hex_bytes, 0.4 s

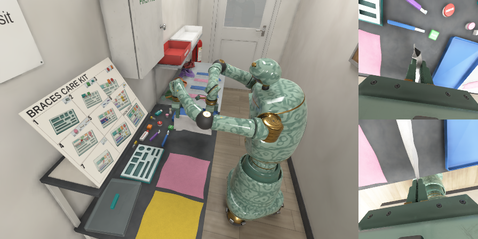R 187 715 951, 1 100 1, 24 -1 97, 2. L -6 716 995, 3 100 2, 22 -3 97, 12. Base. Camera 887, 0 60 80, 100 0 0

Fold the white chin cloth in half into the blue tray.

8007FE800800800800FD97FF7FE800800800800EED8C84807F0
